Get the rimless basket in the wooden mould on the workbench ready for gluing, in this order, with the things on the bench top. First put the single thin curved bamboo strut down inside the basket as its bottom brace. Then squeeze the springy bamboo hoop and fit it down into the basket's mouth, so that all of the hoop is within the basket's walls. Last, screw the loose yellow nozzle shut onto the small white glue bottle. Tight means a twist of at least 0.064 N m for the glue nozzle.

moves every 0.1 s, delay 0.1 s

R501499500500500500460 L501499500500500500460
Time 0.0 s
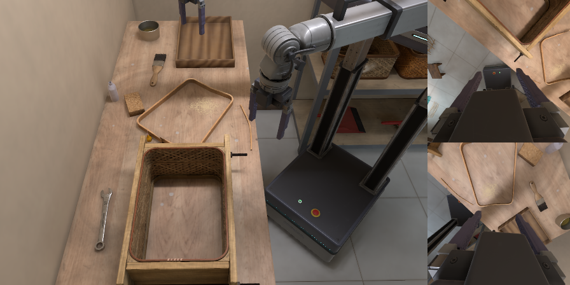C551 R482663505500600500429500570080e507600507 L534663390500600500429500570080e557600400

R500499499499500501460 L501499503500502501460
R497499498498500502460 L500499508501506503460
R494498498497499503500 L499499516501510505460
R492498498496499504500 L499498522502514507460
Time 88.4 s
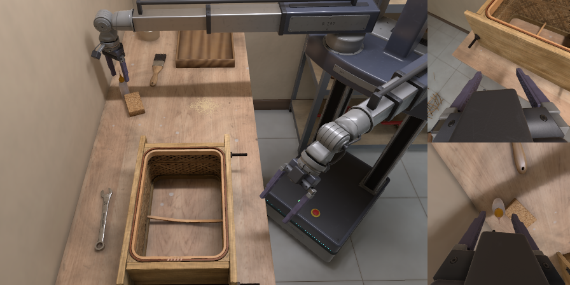C551 R406719508501600500584499446060e431657509 L540704354447576462442500581080e593657392

R501474500e500478500 L501474500e501478501
R501469500e500476500 L501470500e503476502
R501468500e500476500 L501469500e503476502
R501468499e500477500 L501471499e502477501
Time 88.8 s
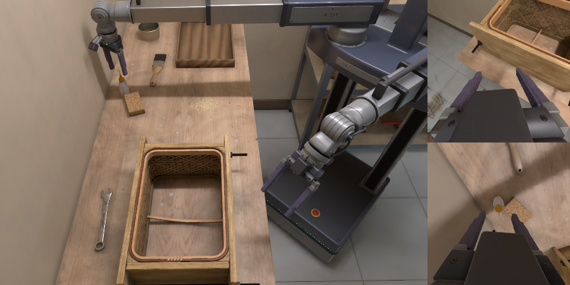C551 R406710509501600500584499446060e431648509 L540695354447575462442500581080e594648392

R501469499e500477500 L501473499e501477500
R501474499e500477500 L501477499e498477498
R501482500e500483500 L501485500e498483498
hold
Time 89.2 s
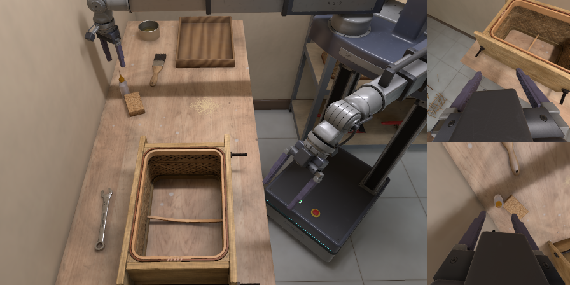C551 R406700508501600500584499446060e431639509 L540685354447576462442500581080e594639392

hold
hold
hold
hold
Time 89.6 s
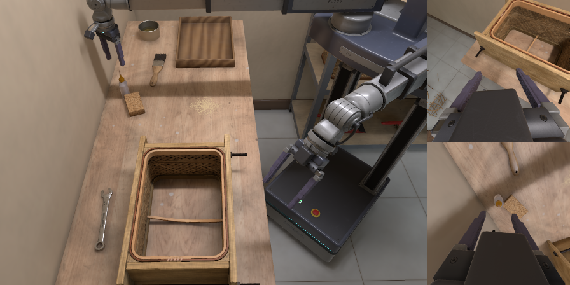C551 R406700509501600500584499446060e431637509 L540685354447576462442500581080e593637392

hold
hold
hold
hold
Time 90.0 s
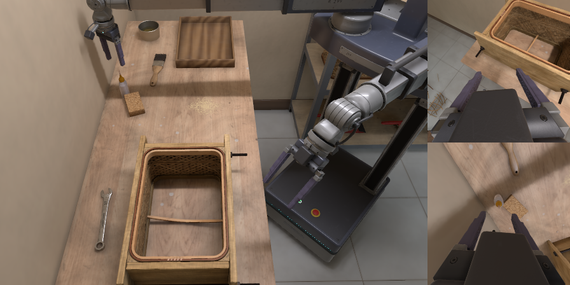C551 R406700509501600500584499446060e431637509 L540685354447576462442500581080e593637392

hold
hold
hold
hold
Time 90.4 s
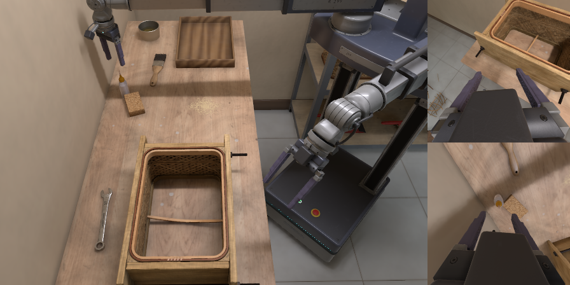C551 R406700509501600500584499446060e431637509 L540685354447576462442500581080e593637392

done
